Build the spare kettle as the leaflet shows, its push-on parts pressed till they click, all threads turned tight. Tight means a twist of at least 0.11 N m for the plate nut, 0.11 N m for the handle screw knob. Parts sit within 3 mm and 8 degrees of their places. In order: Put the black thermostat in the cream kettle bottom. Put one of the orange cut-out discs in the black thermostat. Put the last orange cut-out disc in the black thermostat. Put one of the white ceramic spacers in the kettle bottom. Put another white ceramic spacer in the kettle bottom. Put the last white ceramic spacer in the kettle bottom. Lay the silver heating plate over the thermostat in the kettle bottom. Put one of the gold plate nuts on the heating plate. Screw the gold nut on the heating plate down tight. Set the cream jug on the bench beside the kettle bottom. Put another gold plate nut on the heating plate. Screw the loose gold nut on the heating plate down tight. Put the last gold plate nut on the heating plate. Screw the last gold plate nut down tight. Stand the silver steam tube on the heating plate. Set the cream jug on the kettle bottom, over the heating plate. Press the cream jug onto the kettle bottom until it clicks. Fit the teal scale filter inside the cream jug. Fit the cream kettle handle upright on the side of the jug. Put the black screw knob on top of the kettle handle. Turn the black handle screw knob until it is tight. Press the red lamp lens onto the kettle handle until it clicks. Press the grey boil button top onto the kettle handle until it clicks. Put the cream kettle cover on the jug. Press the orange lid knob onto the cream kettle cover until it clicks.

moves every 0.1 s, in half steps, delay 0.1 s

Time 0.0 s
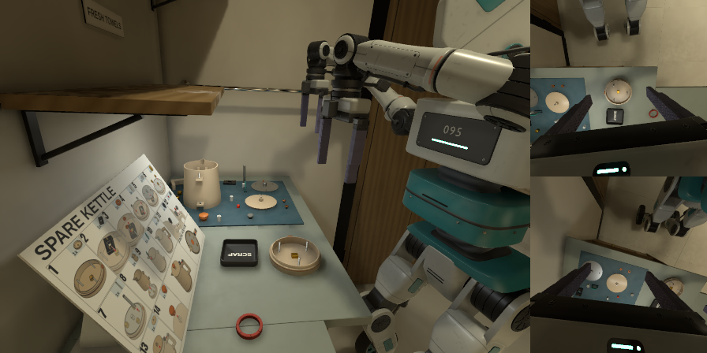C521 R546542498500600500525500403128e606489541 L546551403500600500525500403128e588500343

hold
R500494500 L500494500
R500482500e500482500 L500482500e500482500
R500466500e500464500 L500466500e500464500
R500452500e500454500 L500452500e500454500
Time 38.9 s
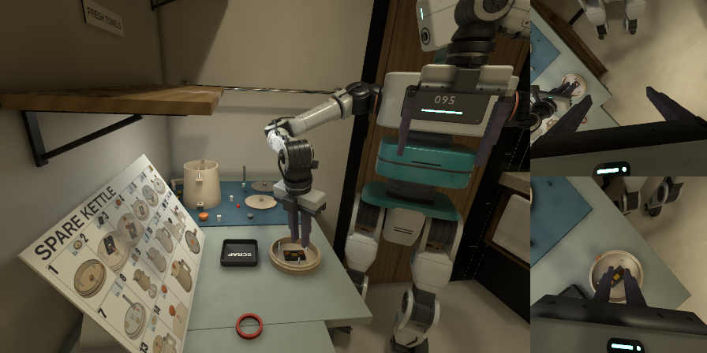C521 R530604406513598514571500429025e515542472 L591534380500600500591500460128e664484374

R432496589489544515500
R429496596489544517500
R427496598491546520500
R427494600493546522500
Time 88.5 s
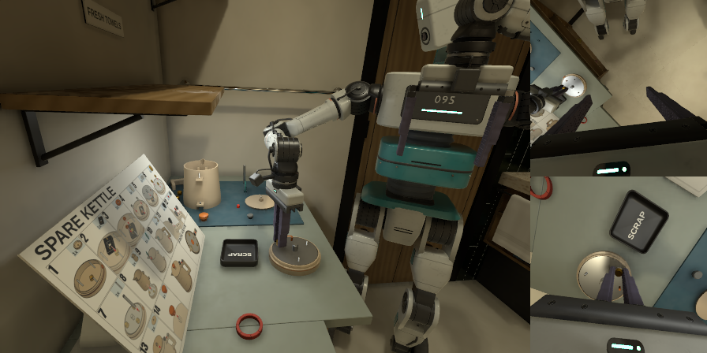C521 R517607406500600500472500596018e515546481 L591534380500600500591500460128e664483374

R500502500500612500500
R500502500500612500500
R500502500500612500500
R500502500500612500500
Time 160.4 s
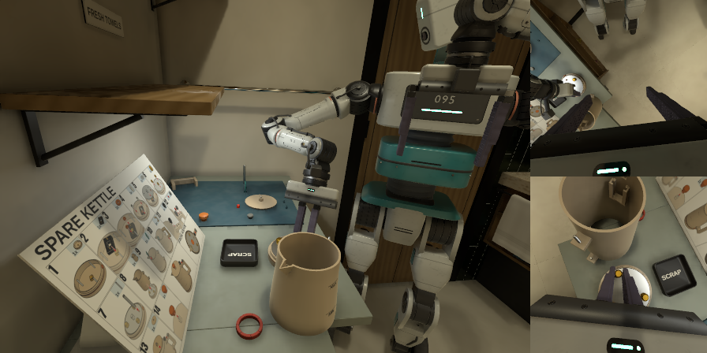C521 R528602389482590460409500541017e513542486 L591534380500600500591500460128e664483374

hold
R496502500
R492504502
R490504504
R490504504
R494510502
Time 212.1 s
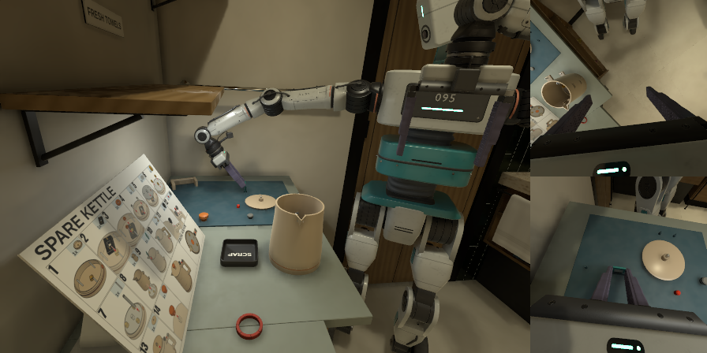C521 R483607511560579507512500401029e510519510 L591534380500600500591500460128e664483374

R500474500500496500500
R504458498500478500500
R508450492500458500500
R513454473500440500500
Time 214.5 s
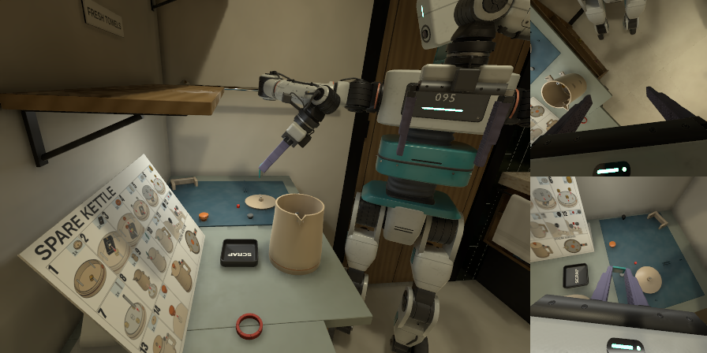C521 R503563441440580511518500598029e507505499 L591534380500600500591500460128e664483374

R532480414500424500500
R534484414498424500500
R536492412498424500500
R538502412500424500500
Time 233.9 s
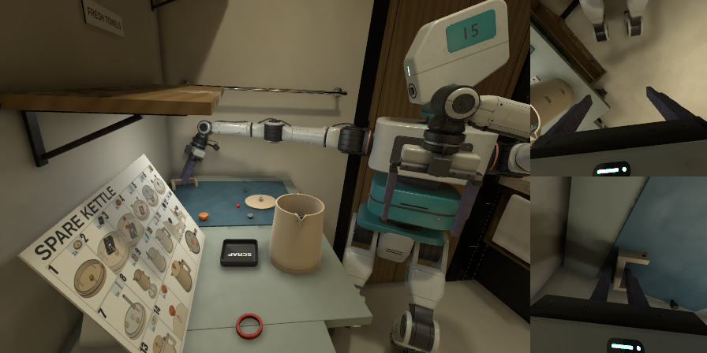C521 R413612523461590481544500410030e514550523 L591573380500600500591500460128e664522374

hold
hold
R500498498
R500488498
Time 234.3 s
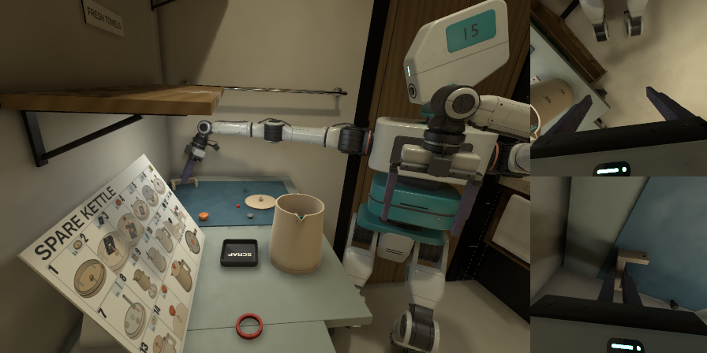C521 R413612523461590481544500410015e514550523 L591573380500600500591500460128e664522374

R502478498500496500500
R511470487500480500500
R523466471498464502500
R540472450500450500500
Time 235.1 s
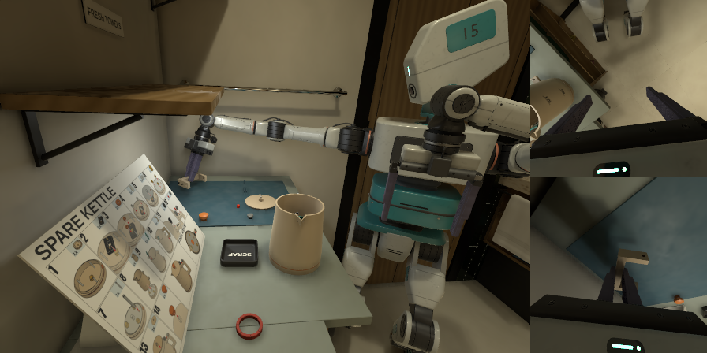C521 R427603506477590463586501448015e517550529 L591573380500600500591500460128e664522374

R571502402500432498500
R571506400500432498500
R569508400500432498500
R566504409500434500500
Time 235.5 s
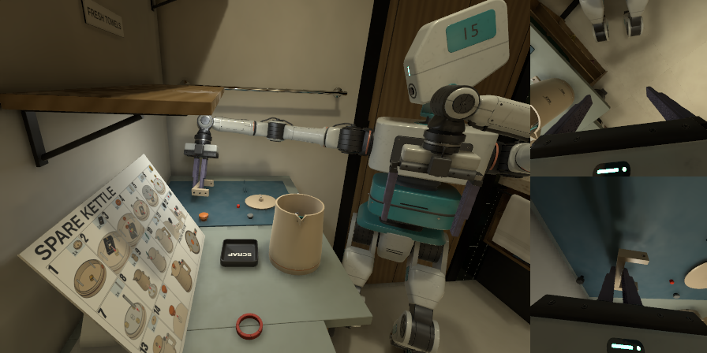C521 R442604485499590457600500498015e516550528 L591573380500600500591500460128e664522374

R562498419498432500500
R557492433498430498500
R549488446500428498500
R546484452500428500500
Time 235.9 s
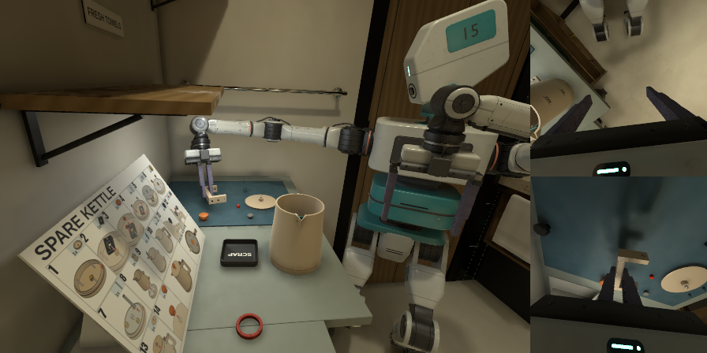C521 R455603468521590461588500548015e512549520 L591573380500600500591500460128e664522374

R544482456500428500500
R542484458500430500500
R538490460500434500500
R529508473500442500500e493492446
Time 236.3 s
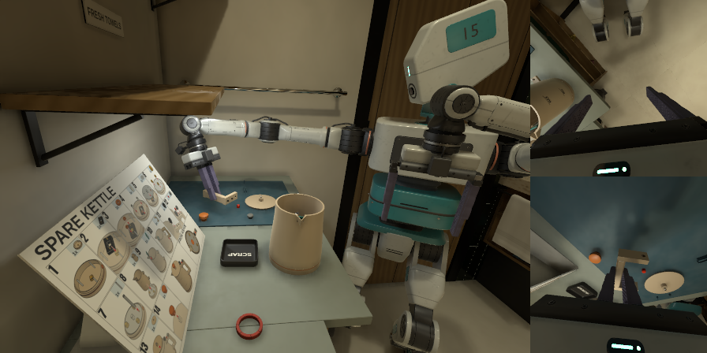C521 R464600458538590478550500586015e508546505 L591573380500600500591500460128e664522374

R519526485500452500500e496494456
R508530496500470500500
R502522500500484500500
R500514502
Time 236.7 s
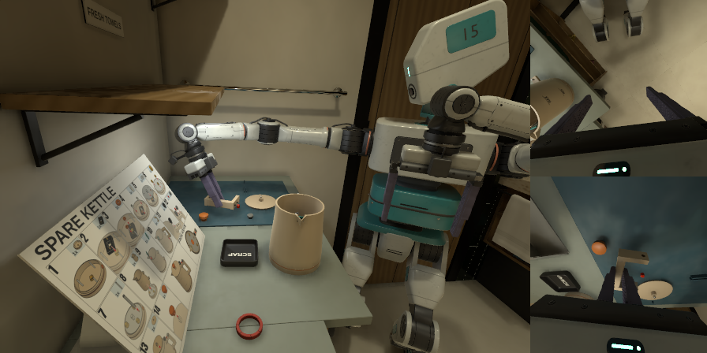C521 R468605455543590491522500598015e506545495 L591574380500600500591500460128e664522374

R500510500
R498514500
R500520500
R500524500
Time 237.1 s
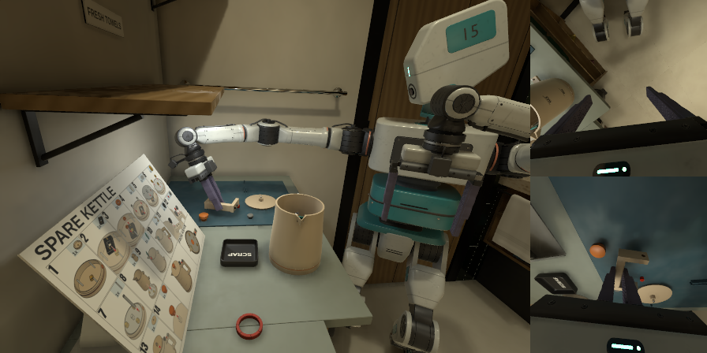C521 R468608456543590491520500598015e506546494 L591573380500600500591500460128e664522374

R500522500
R500516500
R500510500
hold
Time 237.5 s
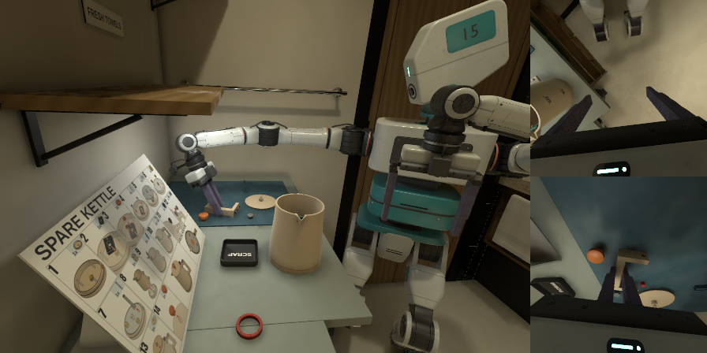C521 R468612456543590491521500598015e506548495 L591573380500600500591500460128e664522374

hold
R500500500500498500512
hold
R500500498500500500500
hold
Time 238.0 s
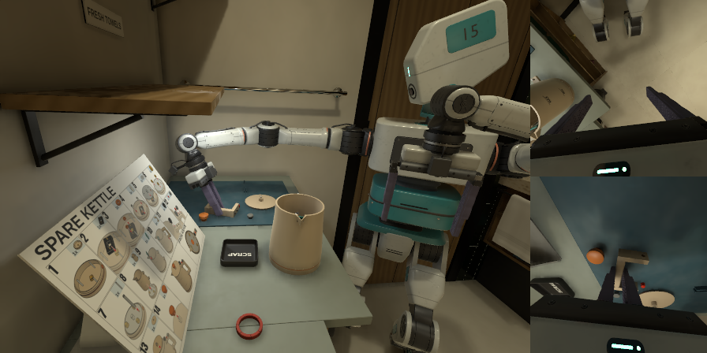C521 R468612456543590491520500598015e506548495 L591573380500600500591500460128e664522374

R500500500
hold
R500498500
R500488500
R500478500500500502500
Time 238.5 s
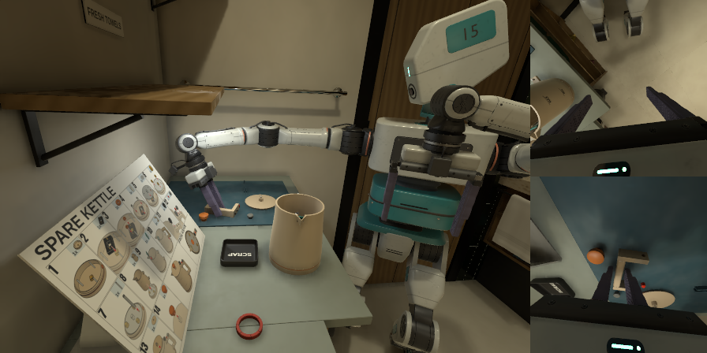C521 R468612455543590491520500598027e506548494 L591573380500600500591500460128e664522374

R496472502503500514500
R492468502505500528504
R490470502508500544500
R490476502511500552500
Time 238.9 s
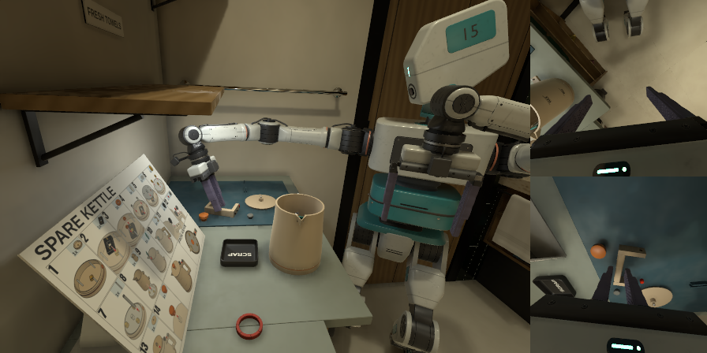C521 R467606456533594493520500598027e507546502 L591573380500600500591500460128e664522374

R490480502513500557500
R494478500513500565500
R500480498513500569500
R506484498515498569500
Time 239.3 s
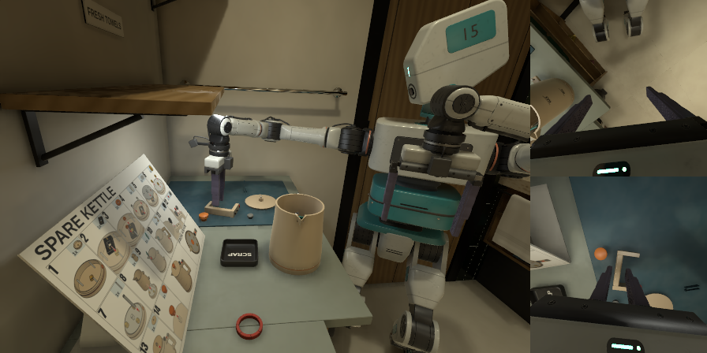C521 R465601456489599502521500598031e511548517 L591573380500600500591500460128e664522374

R508494498515498569500 L500500500
R506502498515500569500
R502506500513500563500
R498508498511500556500
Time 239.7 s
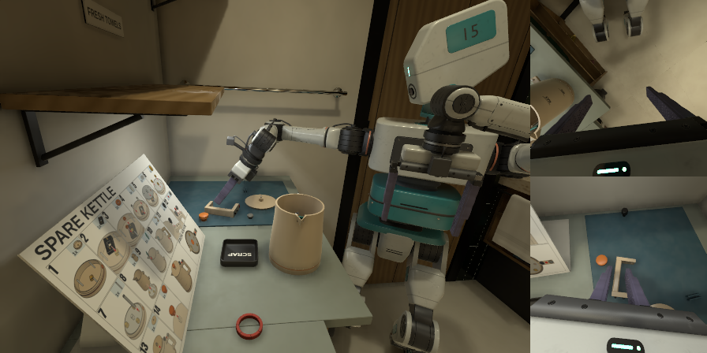C521 R466600456440579513521500598031e513550522 L591573380500600500591500460128e664522374

R496508498508500542500
R498510498505500524500
R498508500502500510500
hold
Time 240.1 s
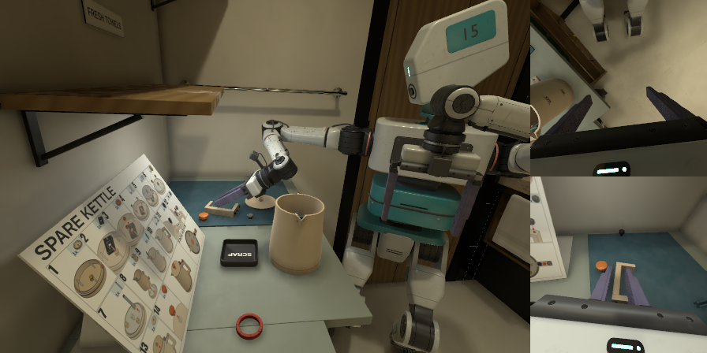C521 R466602456418555517520500598031e511550518 L591573380500600500591500460128e664522374

hold
hold
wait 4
R500506500
R500516500
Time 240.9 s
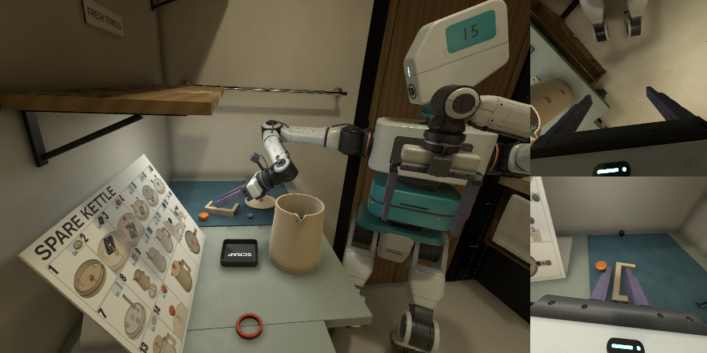C521 R465602456418554517520500598031e511550517 L591573380500600500591500460128e664522374

R500528500
R500536502
R500532500
R500526500
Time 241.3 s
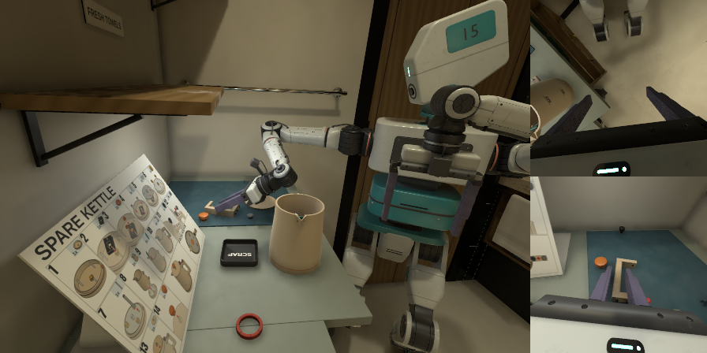C521 R465607456418554517521500598031e511550516 L591573380500600500591500460128e664522374

R500516500
R500508500500500500469
hold
hold
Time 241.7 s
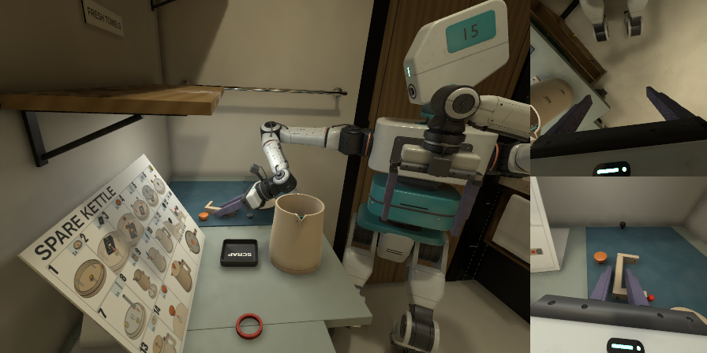C521 R465611456418554517520500598031e510551515 L591573380500600500591500460128e664522374

hold
hold
hold
R500498500
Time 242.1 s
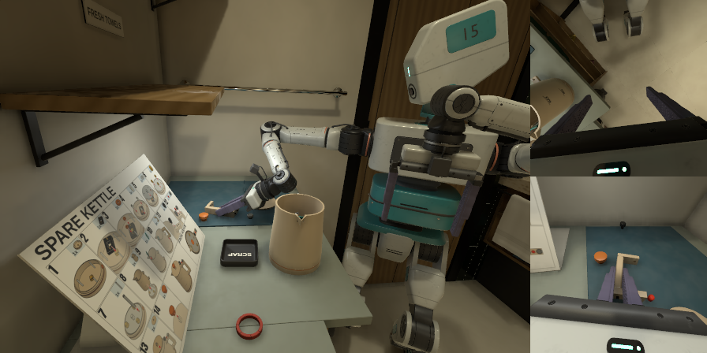C521 R465611456418554517520500598015e510551515 L591573380500600500591500460128e664522374

R500488500500502500500
R502476502498506498500
R512464509495524488500
R525460517495540480500
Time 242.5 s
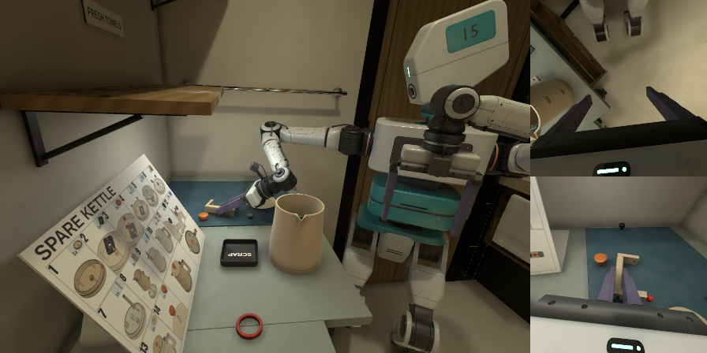C521 R466609456419555518522500597015e510551515 L591573380500600500591500460128e664522374

R529470515495536482500
R527484513496526490500
R525492511496520492500
R525494511496520490500e498490490
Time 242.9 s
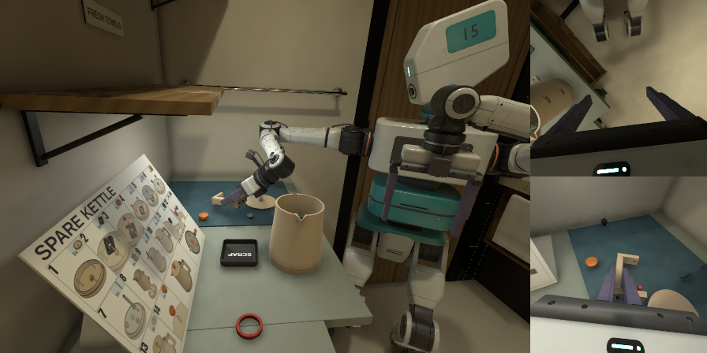C521 R471603459432565534546500589015e509549510 L591573380500600500591500460128e664522374

R525494511494520490500e498482492 Le500496500
R524494509494520492500e498476492 Le500498502
R527492511494522490500e500472492 Le502500502
R533488512491526488500e502466496
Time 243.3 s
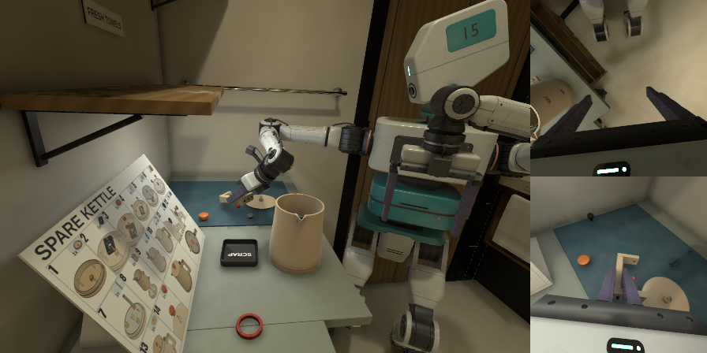C521 R476602462442571541558501581015e509546509 L591574380500600500591500460128e664521374

R539486514489532489500e502464498 Le498506498
R541488514489534489500e504464498
R538490508489532489500e504474502
R522492503494518492500e502486502
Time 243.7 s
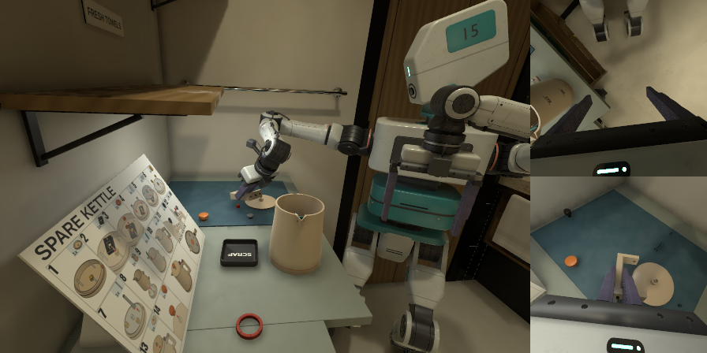C521 R484599465459578546575500566015e509539508 L591574380500600500591500460128e664522374

R508496502498506498500
hold
R500500500500500500500
hold
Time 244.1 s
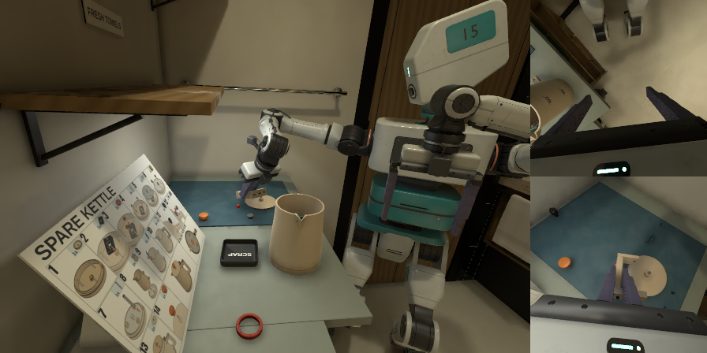C521 R488598465465581547580500560015e509537508 L591573380500600500591500460128e664522374

hold
R501496486492502504500
R504490468487506511500e498498492
R508482456479512513500e497494484
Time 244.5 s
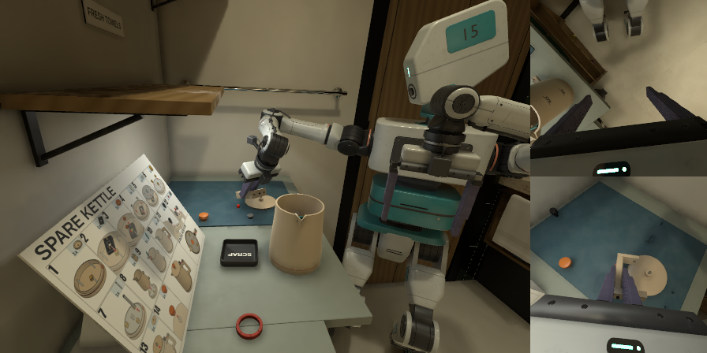C521 R488598464464582545581502559015e509537508 L591573380500600500591500460128e664522374

R509480447475514515500
R511478445471514515500
R513478445471516513500
R516476449471518511500
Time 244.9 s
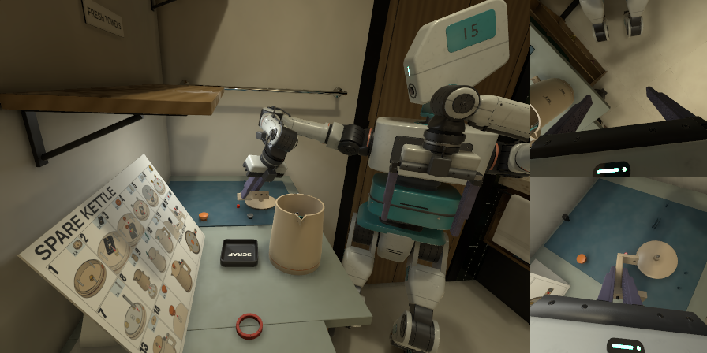C521 R490594453459585534585521549015e509535505 L591573380500600500591500460128e664522374

R516476453471518511500
R516474457473518511500
R516474461472520509500
R514474467472522507500
